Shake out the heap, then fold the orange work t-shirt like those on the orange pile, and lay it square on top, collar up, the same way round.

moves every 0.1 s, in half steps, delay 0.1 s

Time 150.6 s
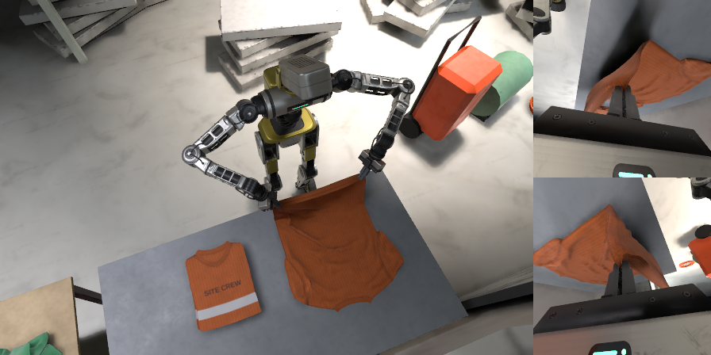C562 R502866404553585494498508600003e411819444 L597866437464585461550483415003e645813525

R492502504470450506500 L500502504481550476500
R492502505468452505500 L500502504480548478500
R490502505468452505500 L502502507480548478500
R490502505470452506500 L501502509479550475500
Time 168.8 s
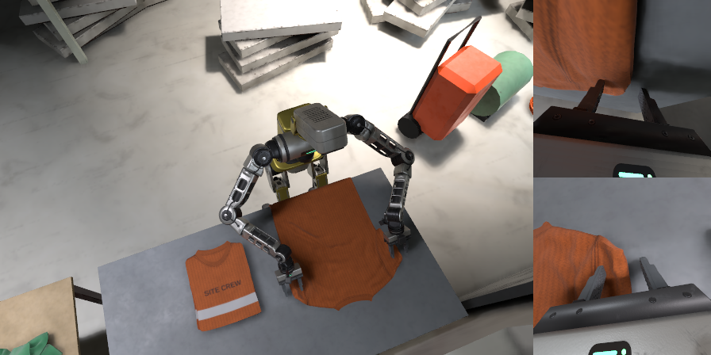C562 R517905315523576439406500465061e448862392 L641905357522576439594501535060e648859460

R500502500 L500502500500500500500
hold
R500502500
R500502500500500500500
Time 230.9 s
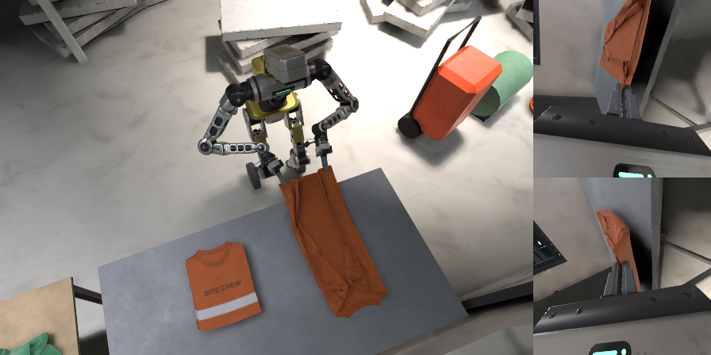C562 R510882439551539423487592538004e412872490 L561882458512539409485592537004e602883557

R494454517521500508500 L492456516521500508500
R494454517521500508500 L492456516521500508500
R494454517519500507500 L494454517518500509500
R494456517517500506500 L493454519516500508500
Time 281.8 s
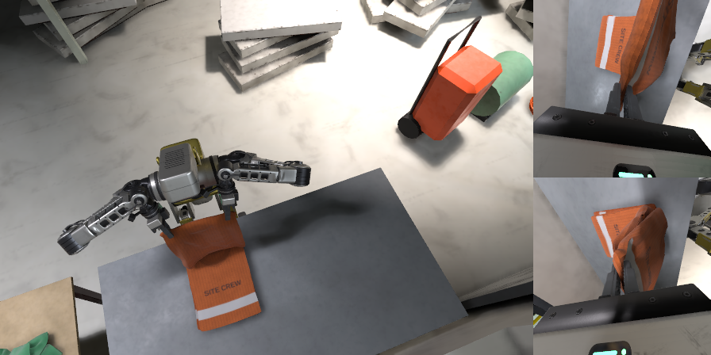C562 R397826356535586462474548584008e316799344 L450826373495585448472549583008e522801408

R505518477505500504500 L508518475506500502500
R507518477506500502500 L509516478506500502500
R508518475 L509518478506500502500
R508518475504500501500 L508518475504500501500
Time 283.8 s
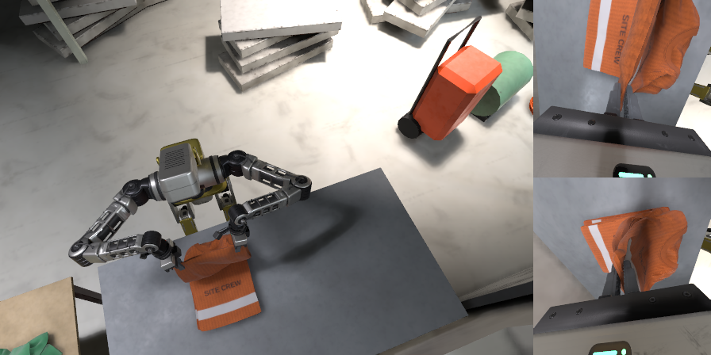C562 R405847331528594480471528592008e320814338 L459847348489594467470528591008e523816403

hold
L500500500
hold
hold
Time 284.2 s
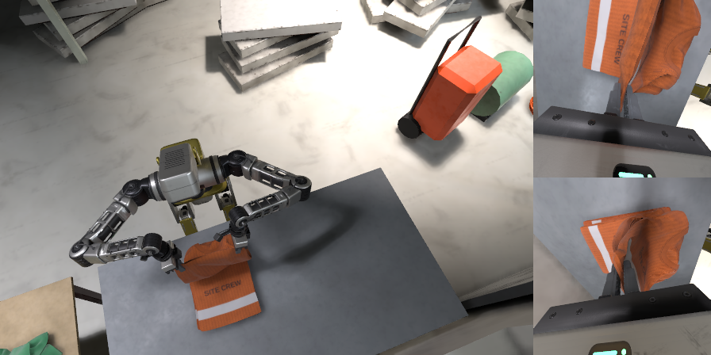C562 R405847330528594480471528592008e320815338 L459847348489594468469528591008e523816402

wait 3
R502500494502500501500 L501500496
R504498489504500501500 L504498489504500501500
R505500483506500502500 L505500483505500504500
R507500479506500502500 L507500479505498504500
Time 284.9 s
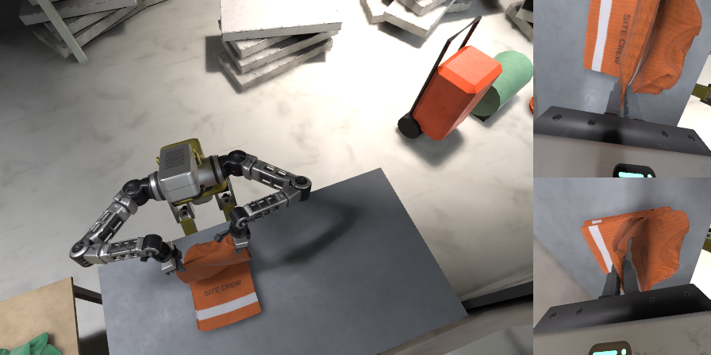C562 R405847328528594482471526592008e321815337 L459847346488594469469526592008e523817402

R507498477506500502500 L507500477506498502500
R507498477508500502500 L507500477508500502500
R507500477508500502500 L507498477508500502500
R508500475506500502500 L508498475506500502500
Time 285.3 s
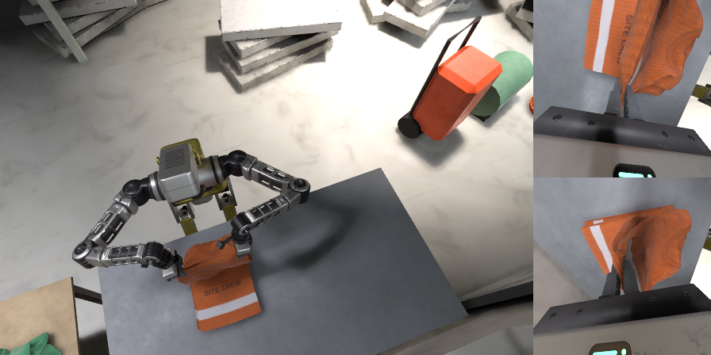C562 R407847323526596487471521593008e324815336 L461847341486596474469521593008e521817399

R507498477506500502500 L508498475506500502500
R507498477506500502500 L507500477506500502500
R506498481504500501500 L507500483504500501500
R504498487 L504498487504500501500
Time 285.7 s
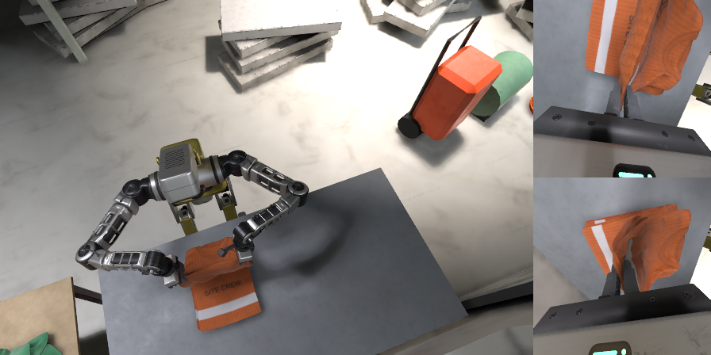C562 R409847318525596491471516594008e327815335 L462847336485596478469517593008e519817396

R502498494502500501500
hold
R500500500
hold
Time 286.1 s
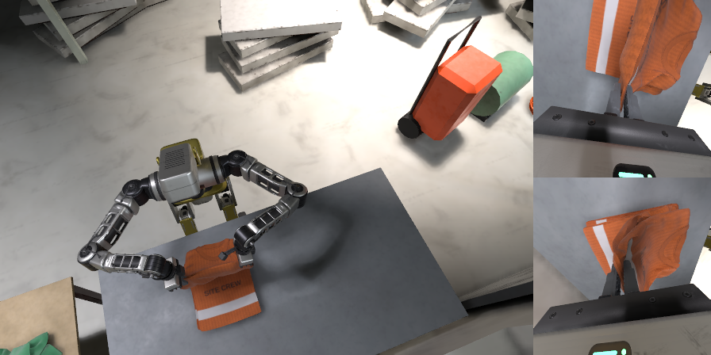C562 R409846317525597492471515594008e328815334 L463846335485597479469515594008e519817395

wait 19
R498496506 L498496506
R496490511496500501500 L496492511498500499500
R494486519494500500500 L494486519494498498500
R493482523494498498500 L493482523492498498500
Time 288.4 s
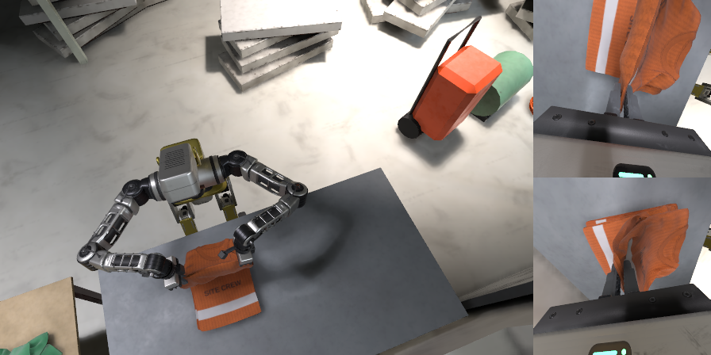C562 R408845319525596490471517594008e327814335 L462845336485596478469517593008e519816396

R492482525494498498500 L492480525494500498500
R492482527492500498500e484482510 L492480525494500498500
R492480527492500498500 L492482527494500498500
R492480525494500498500 L492482527494500498500
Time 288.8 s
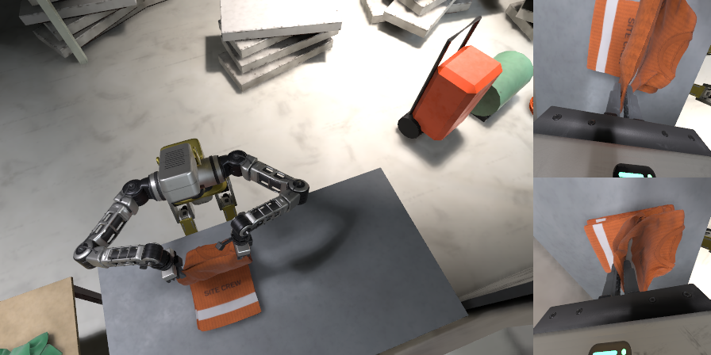C562 R407842324526595486471522593008e324812336 L461842341487595473468522592008e521815398

R490482524494500498500 L492482525494500498500
R490482524494500498500 L494480525494500498500
R492482527494500498500 L492480527494500498500
R493482527494500498500 L492482527494500498500
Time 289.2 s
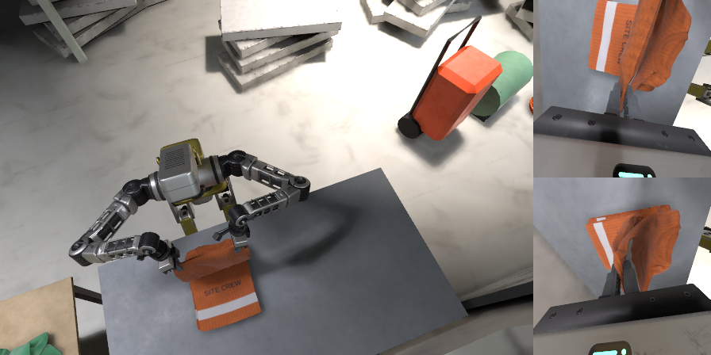C562 R405837330528594480471528592008e321809338 L459837347489594467469528591008e522812401

R492480525494500498500 L492482525494500498500e504482514
R492480525494500498500 L492482525494500498500
R492482527494500498500 L492482527494500498500
R492482525494500498500 L492482525494500498500
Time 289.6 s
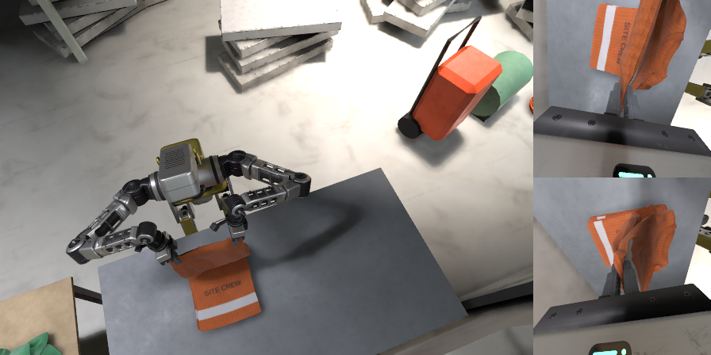C562 R403833336529592476472533590008e320807340 L457833353490592463470533589008e522809404

R493486521496498499500 L494484519
R495490515498498499500 L496490513498500499500
R498494506498500499500 L498496508
R499498502
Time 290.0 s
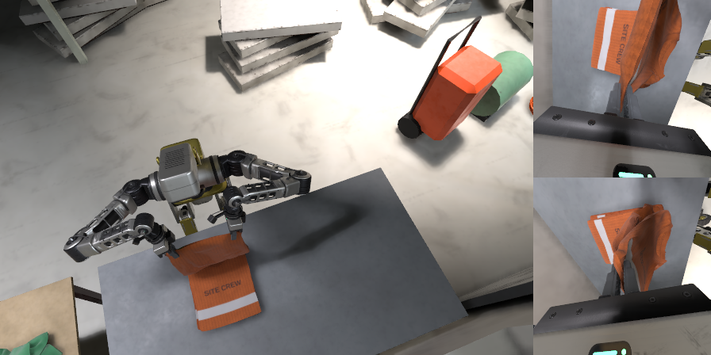C562 R402830340530591473472536589008e319805340 L456830357491591460470536589008e522807405

hold
hold
hold
hold
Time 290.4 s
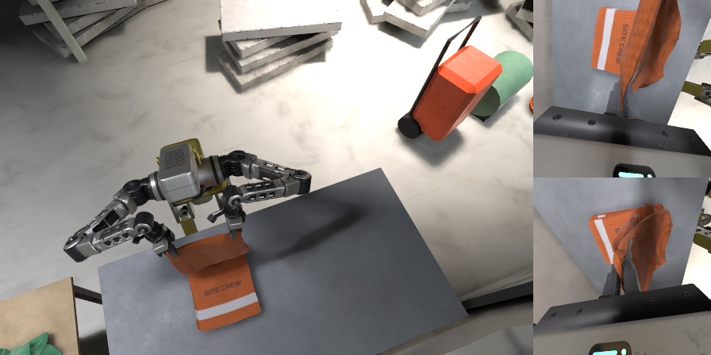C562 R402830340530591473472536589008e319805340 L456830357491591460470535589008e522807405

hold
hold
L500500500498498499500
hold
hold
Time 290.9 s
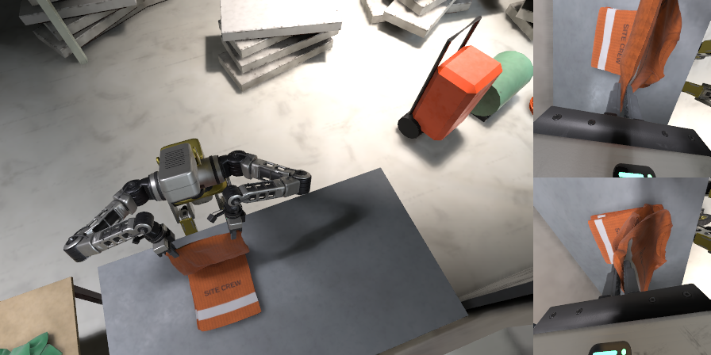C562 R402830340530591473472536589008e319805340 L456830357491591460469536588008e522807405

hold
hold
R502504492502500501500 L502502494502500501500
R505508485 L505506485504500501500
R507512477504500501500 L508512475506500502500
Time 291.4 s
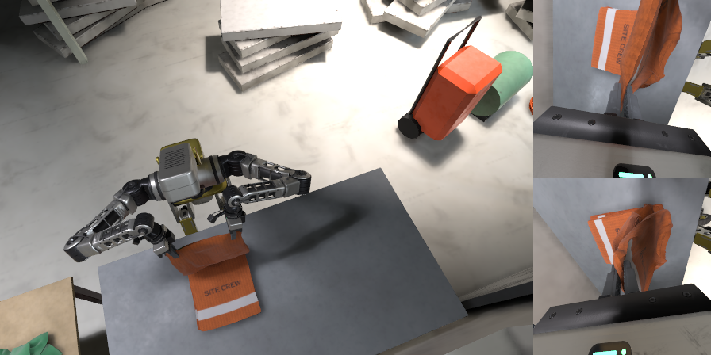C562 R402831338530592474472535589008e319806340 L456831356491592461470535589008e522808404

R509514471508500502500 L509516471506500502500
R508518467508500502500 L510518470506500502500
R508520467506500502500 L510518470506500502500
R510518470506500502500 L510518470508500502500
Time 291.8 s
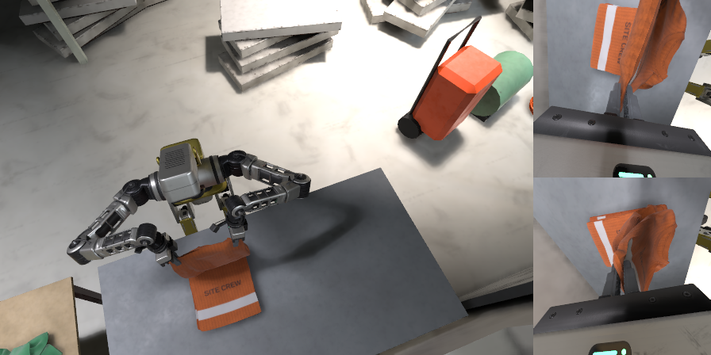C562 R404835331528593479471530591008e321809338 L458835349490593466469530590008e522811402

R509518471508500502500 L510520470507500504500
R509522471508500502500 L510522470507500504500
R509522471508500502500 L511522472506500502500
R509522471506500502500 L510522474506498502500
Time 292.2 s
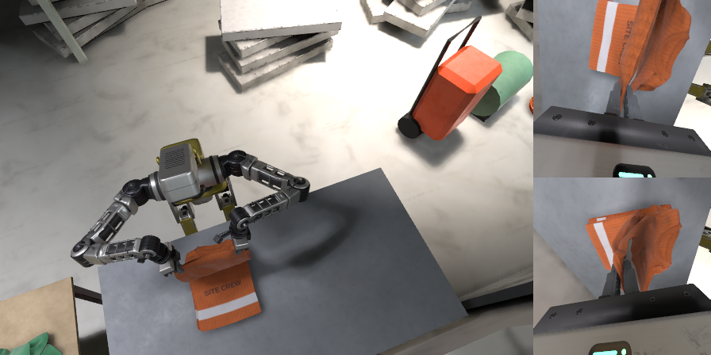C562 R406839325527595484471523593008e324812336 L460839342487595471469524592008e521814399

R509524471506500502500 L508522473508498502500
R508524473508500502500e510506495 L508524473508500502500
R507526473508500502500 L508526473508500502500
R508524475506500502500 L508524473506500502500
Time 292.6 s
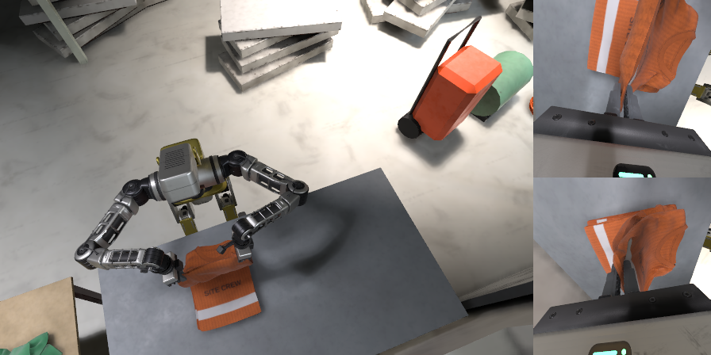C562 R408845319525596489471518594008e326814335 L462845336486596476468518593008e519816396

R508526475506500502500 L508526473506500502500
R508526475508500502500 L508526475508500502500
R508528475508500502500 L508528475508500502500
R508528475508500502500 L508528475508500502500
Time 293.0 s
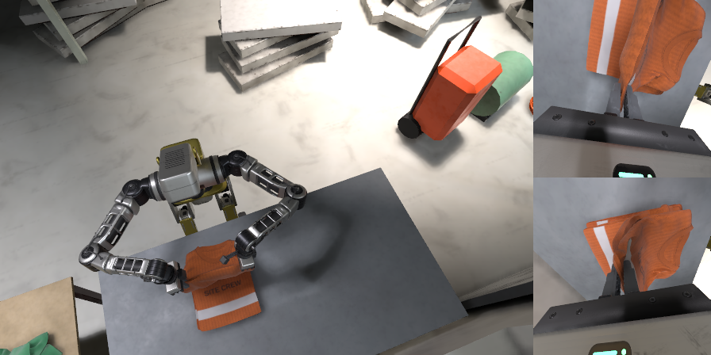C562 R410851313523597495470512595008e330817333 L464851331484597481468513594008e518819393

R507528477508500502500 L509528478508498502500
R507528477506500502500 L509528478506498502500e490504486
R507528477506500502500 L507528477506500502500
R505530477506500502500 L507526477506500502500
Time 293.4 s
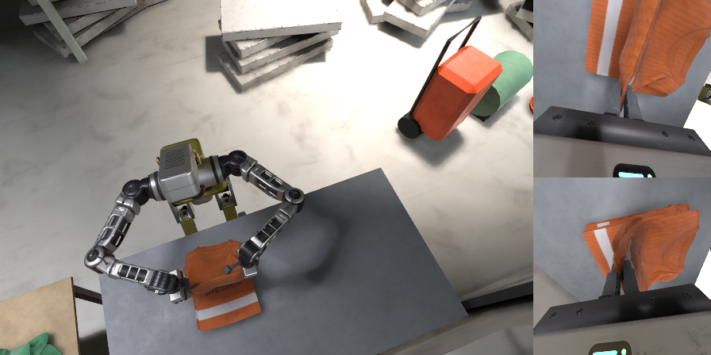C562 R412857308522598500470507595008e334820332 L466857326483598486468508594008e516821390

R507530477506500502500 L507530477506500502500
R507530479506500502500 L507530477506500502500
R507528479506500502500 L507530479506500502500
R507530479506500502500 L507530479506500502500
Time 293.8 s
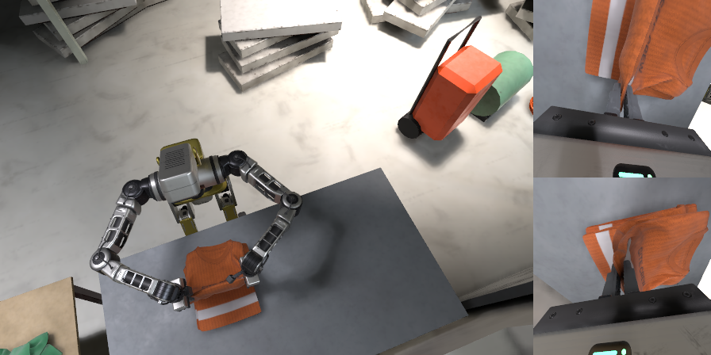C562 R413864303520598504470502595008e338823331 L467863320481598491468503595008e513824387

R507532479506500502500 L507530479508500502500
R507530479506500502500 L507530479508500502500
R507530479506500502500 L509532480506498502500
R506532481506500502500e522506497 L506534481506498502500
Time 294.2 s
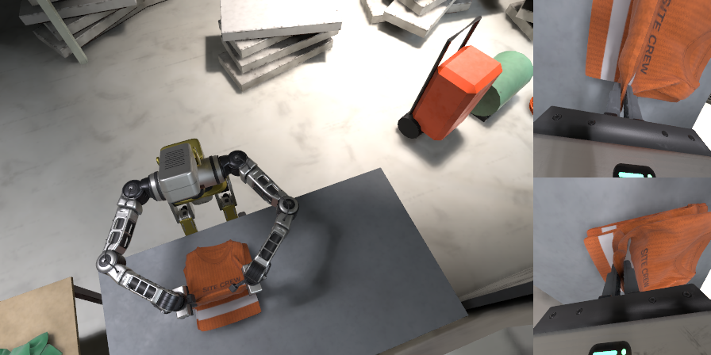C562 R415871299519598509470497595008e343826330 L469870316480598496468498595008e509827384

R506532481506500502500 L506532481506500502500
R504530480506500502500 L506532481506500502500
R505534483506500502500 L505532483506500502500
R505534483506500502500 L505532483506500502500
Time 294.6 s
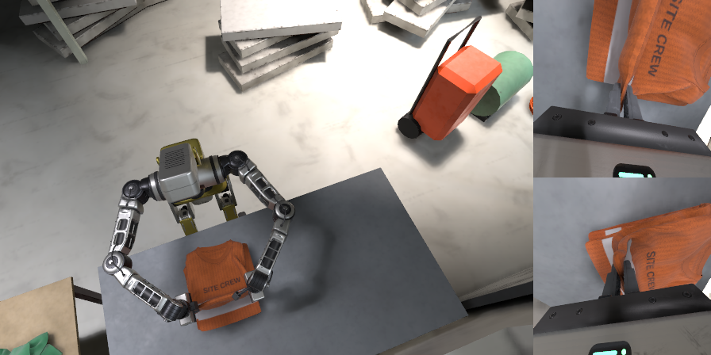C562 R416878294518598514470492595008e348828330 L470878312478598500468493594008e505830380

R505532483506500502500 L505532483506500502500
R505534483505500504500 L505534483506500502500
R505534485505500504500 L505534485506500502500
R504526489504500501500 L504528489
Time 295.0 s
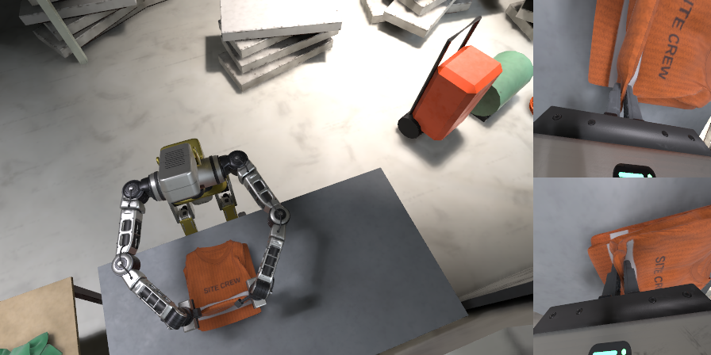C562 R417885291515597518470487595008e356831330 L471885308477597504468488594008e499833376

R501518492 L502520492504500501500
R501510496502502501500
L501502498
R500500500
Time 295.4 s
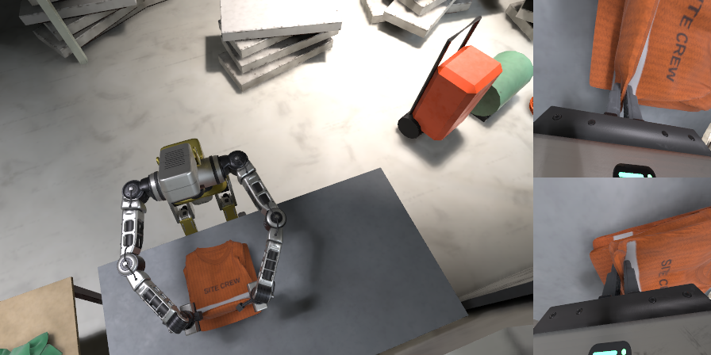C562 R418888290515597519471486595008e358833330 L472888307476597506468486594008e497834375

hold
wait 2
R501502498 L500502500502500501500
R501504496502498501500 L501504498
R501506492504498501500 L499506497504500501500
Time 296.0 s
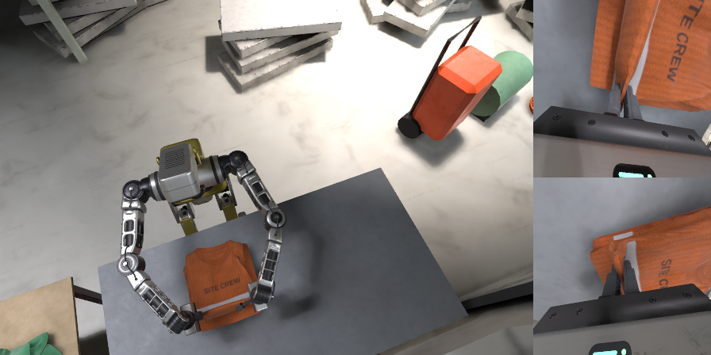C562 R418888289515597519471486595008e359833330 L472888307476597506468486594008e496834374

R501506492504500501500 L501508498506500502500
R502508492504500501500 L499508497506500502500
R503510490506500502500 L499508497506500500500
R501508490 L499510496506500500500
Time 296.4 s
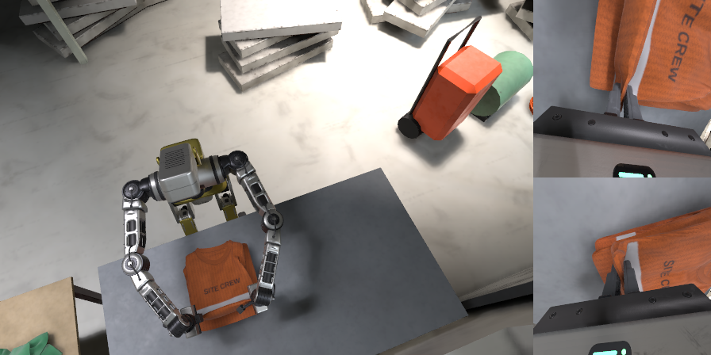C562 R418890288514596523470482594008e366833331 L471889306475596509469483593008e492835372

R501508492504500501500 L499508496506500502500
R501508492 L499506497
R502506494502500501500 L501506498502500501500
hold
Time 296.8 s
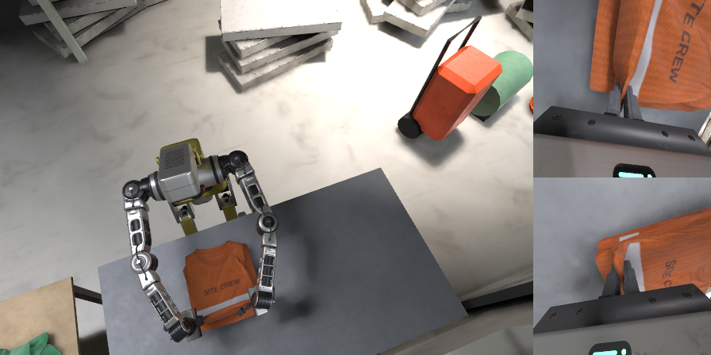C562 R418891286514596525471479593008e372833333 L471891305474596512469480593008e489835370

hold
hold
hold
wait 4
R500502500500500500528 L500502500500500500529
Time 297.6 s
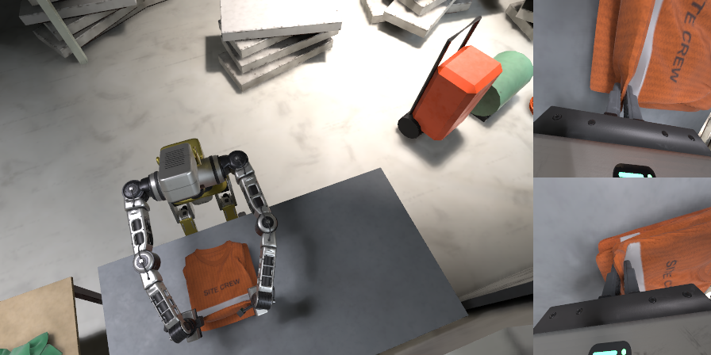C562 R418891286514596526471479593008e373833333 L471891305474596513469479593008e488835370

hold
hold
hold
hold
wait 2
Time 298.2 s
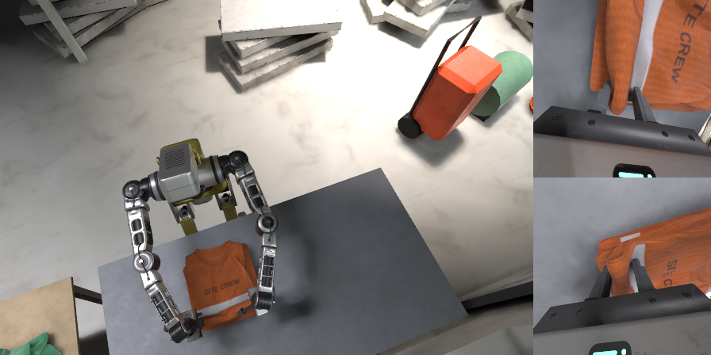C562 R418891286514596526471479593036e372833333 L471891305474596513469479593037e489835370

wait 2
R502498492496500499500 L502498492496500499500
R505494485490500497500 L505494483490500497500
R509486478483500495500 L506486475483500495500
R508480473477500493500 L509480471479500493500
R507474477477500493500 L508476475479500493500e529482515
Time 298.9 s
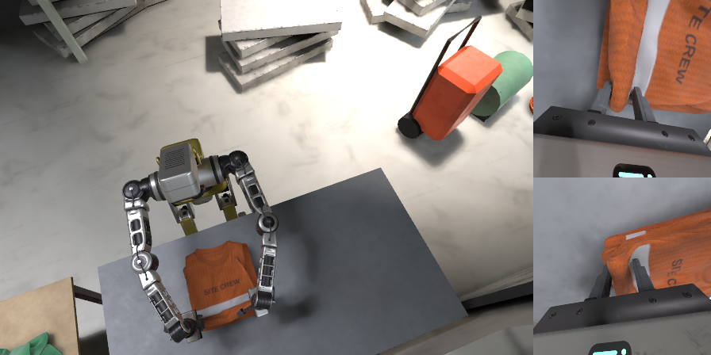C562 R419889282516597517470489595036e367832331 L472889301477597504468489594037e491834371

R504470480481500494500 L508472482479500493500
R503468484481500494500 L509468486481500494500
R500468487481500494500e458478493 L507468490483500495500
R496468492485500493500e462480494 L506468495485500495500
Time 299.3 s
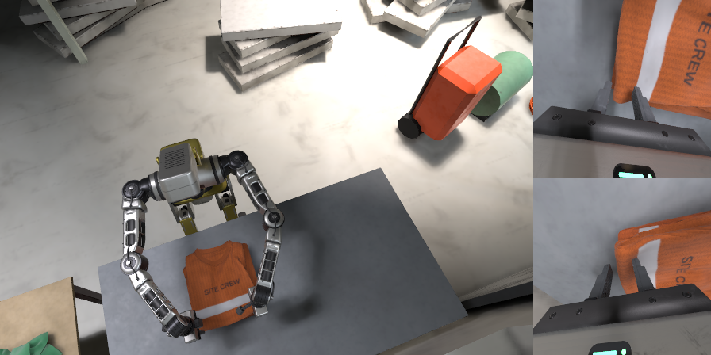C562 R420883278521598501470505595036e358829330 L475883297482598489468505595037e498830375

R492468498489500494500 L506466502487500496500
R491468503489500496500 L508468509489500496500
R489470507489500496500 L506472514488500498500
R486474510490500497500 L505474518490500497500
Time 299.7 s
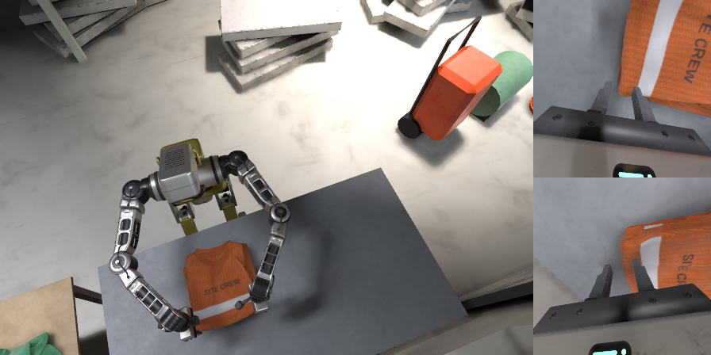C562 R419876278524597492470516594036e349826330 L476876298485597479469516594037e505828380

R485476514490500497500 L504476520490500497500
R482478517490500497500 L503478522492500498500
R484480518492500498500 L503480524492500498500
R487486515494498498500 L502484521494500498500
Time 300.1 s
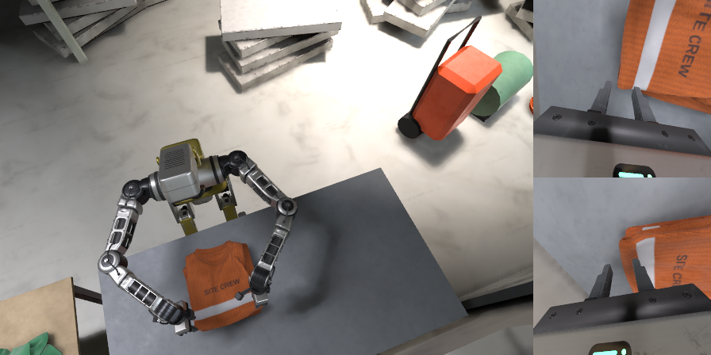C562 R415871281526595485471523593036e342824330 L477871302487595473469522592037e510826384

R490490512 L501490515496500499500
R494494506498500499500 L502496507
hold
hold
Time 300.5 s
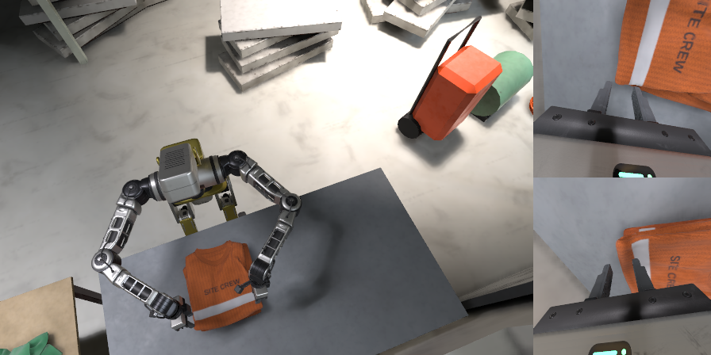C562 R413869283527594482471526592036e337824331 L477869305488594469469526592037e513826387

hold
R491502510503500503521 L500500515503500499538
R481504521 L503502530504500499500
R470506535505500506500 L504504545507500498500
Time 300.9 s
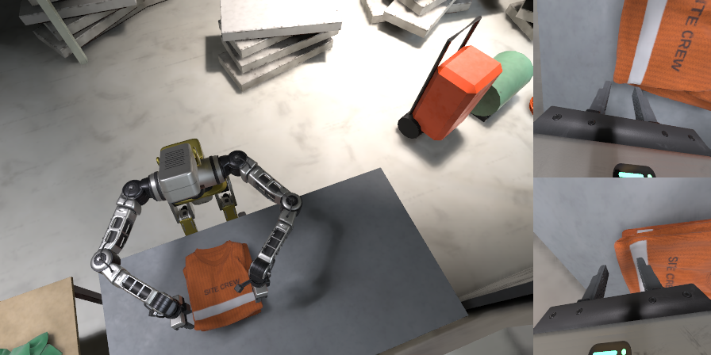C562 R411869285526595483470525592057e335824331 L477869309489595471469524592070e515826389

R463508545508500509500 L505508558509500497500
R460512548507502511500e463492511 L505512564512498495500e525494527
R460514548507502511500 L503514564512498495500e521496528
R461516549507500511500 L502516561512500495500e519500527
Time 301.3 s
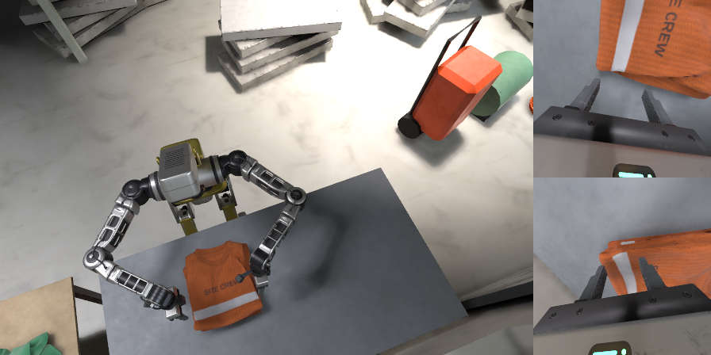C562 R403871296519597487470518594057e327823334 L478871322492597478469518593075e520825395

R463520551509500511500 L502520561514500496500e517502524
R467520550509500511500 L500522561514500496500e516500524
R469522551507502511500 L498524560512500495500
R473524552507502511500 L496526560512500495500
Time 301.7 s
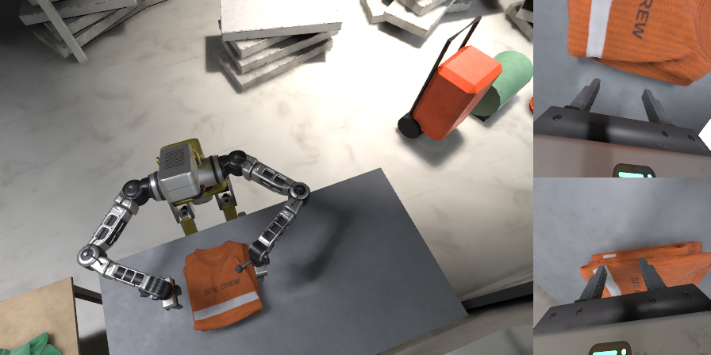C562 R395876307511599493469510595057e321824336 L478876335495599487469511595075e523826401

R475526553507500511500 L492526558511500497500
R480528550506500508500 L491530556511500497500
R480530548506500506500 L491534554509500497500
R481534546506500506500 L491536549507500498500
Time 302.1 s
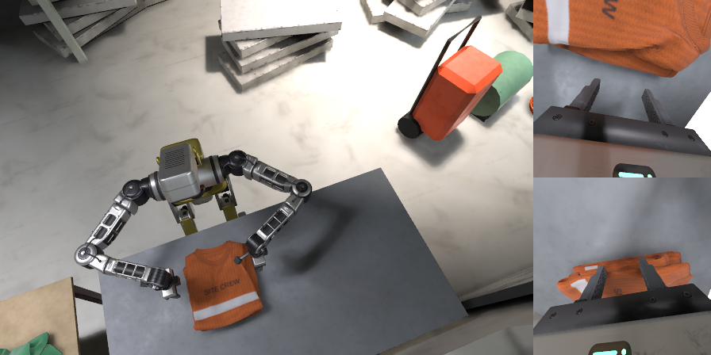C562 R390882318505600497469504595057e318826338 L476882348498600495470504595075e525828405

R482538543504500508500 L492542546507498498500
R487544534505500506500 L493550536507498498500
R493548523505500506500e503510499 L495556523507500498500
R498552514 L494558511
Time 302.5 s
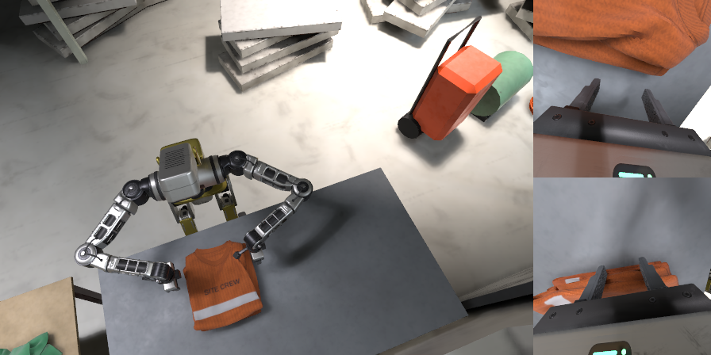C562 R387891326500600501469500595057e317829339 L475893356500600500469500595075e526833407

R502550507 L496558505
R503542505 L497548503e495516496
R503530503 L497536501e497508497
R502516501 L498518499
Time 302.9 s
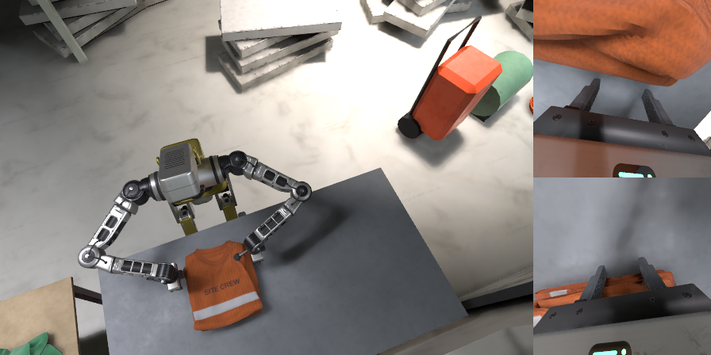C562 R388900327500600501469499595057e318832338 L474904357500600500469500595075e525836406

hold
hold
hold
R503498499 L501500498
R506498495 L499502497
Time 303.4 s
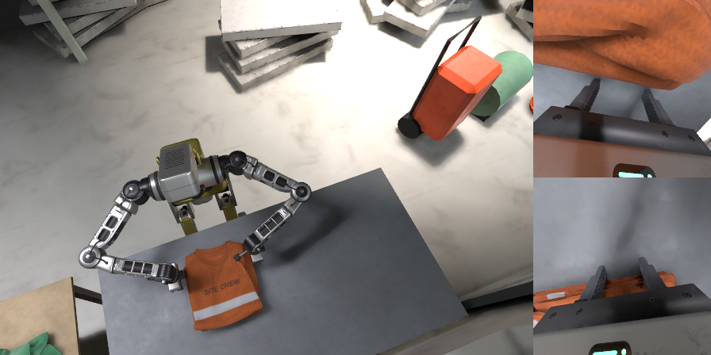C562 R388901327500600501469499595057e318833338 L474904356500600500469500595075e525837406

R508500494 L494504498
R508500494 L494506498
R508498494 L495504496
R511498493 L493502496
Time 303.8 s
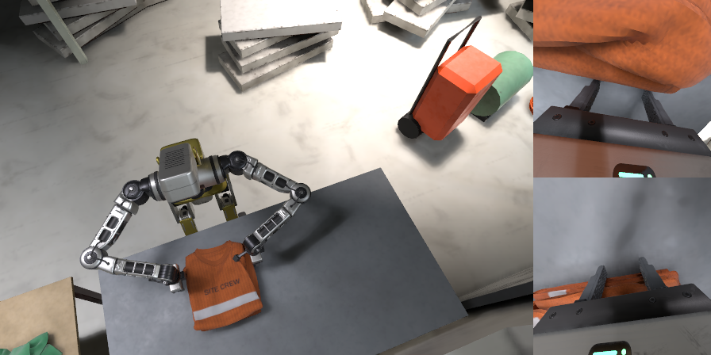C562 R390901325500600501469499595057e320833337 L473905356500600500469500595075e524837405

R512496495 L490502497
R511496497498500499500 L490502497
R509496499 L490498497
R508496501 L490494497
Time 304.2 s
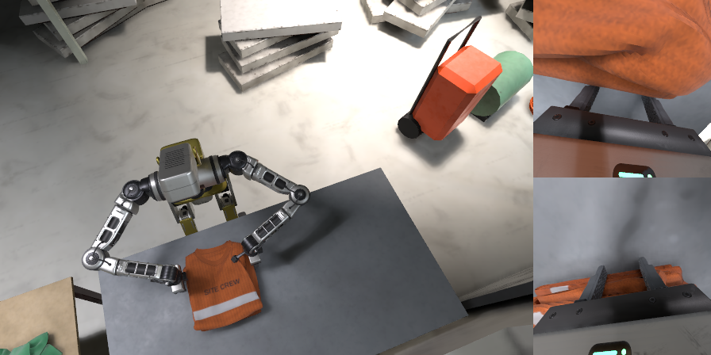C562 R392900325500600500469500595057e322833336 L471905355500600500469500595075e523838403

R506496502 L490492497
R506496502 L492492498
R506496502 L492490498
R506496502 L492490498
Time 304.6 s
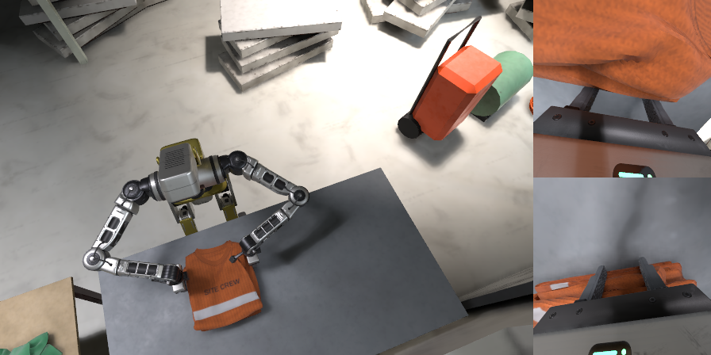C562 R393899325500600500469500595057e323833336 L469904355500600500469500595075e522837402

R506498502 L492492498
R504498501 L492492498
R504496501 L492490498
R504496501 L492490498
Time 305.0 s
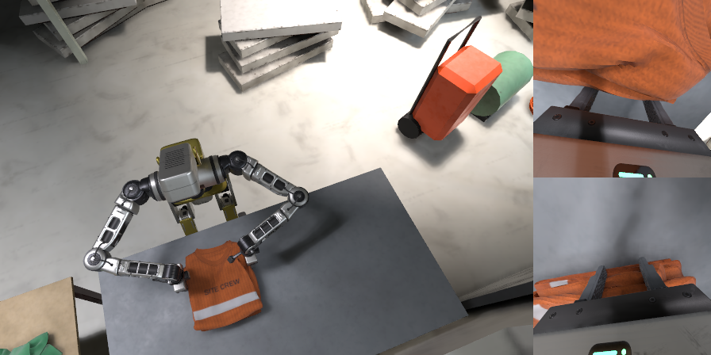C562 R394899325500600500469500595057e324832335 L467902354500600500469500595075e522837401

R506496502 L492492498
L492492498
R502498501 L493492496
R502498501 L495494496
